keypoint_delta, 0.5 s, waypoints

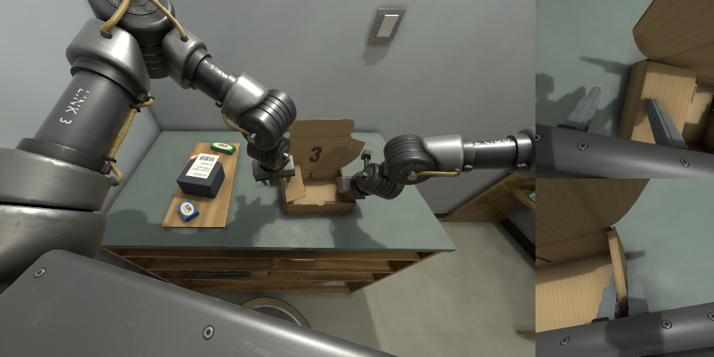R 266 500 395, -2 82 57, 100 0 4, 9. L 29 442 375, 13 93 35, 99 -15 5, 62. Base. Head 14 49. Camera 531, 0 76 65, 100 0 0

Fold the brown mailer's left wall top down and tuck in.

R499501501509501499491501498 L542530494482490529510485531 B500500500 E499500
